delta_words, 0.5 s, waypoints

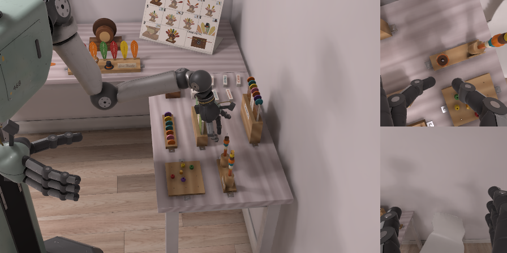R -216 683 694, 97 18 13, 14 -2 -99, 126, tips 0 -75 145, 23 74 147, 0 74 147, -23 74 147. L 131 1170 1346, 30 95 -9, -30 0 -96, 24, tips 0 22 145, 23 -98 133, 0 -20 147, -23 -99 132. Base. Camera 1334, 2 64 76, 100 -3 0

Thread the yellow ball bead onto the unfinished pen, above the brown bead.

R right 0 tipaway 0 L left 135 down 84 near 5 cw 31 tipright 1 open 1t500500500i500495495m500500500r500497497 B500500500
